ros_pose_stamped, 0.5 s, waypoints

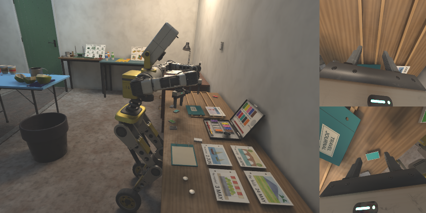R 240 132 63, 0 0 -100, -47 -88 -1, 65. L 338 402 96, 1 0 -100, 100 4 1, 60. Base. Camera 402 -1204 596, -21 90 -38, 97 24 4
right_pose: {position: {x: 0.2403, y: 0.1316, z: 0.0626}, orientation: {x: -0.970, y: 0.244, z: -0.002, w: 0.003}}
right_gripper: {position: 0.0653}
left_pose: {position: {x: 0.3377, y: 0.4020, z: 0.0965}, orientation: {x: 0.694, y: 0.720, z: 0.002, w: 0.001}}
left_gripper: {position: 0.0596}
base: {forward: 0.0000, left: 0.0000, turn_left: 0.000}

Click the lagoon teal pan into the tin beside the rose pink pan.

right_pose: {position: {x: 0.2285, y: 0.1412, z: 0.0431}, orientation: {x: -0.972, y: 0.236, z: -0.002, w: 0.003}}
left_pose: {position: {x: 0.3378, y: 0.4019, z: 0.0966}, orientation: {x: 0.694, y: 0.720, z: 0.002, w: 0.002}}
base: {forward: -0.0001, left: 0.0000, turn_left: 0.000}
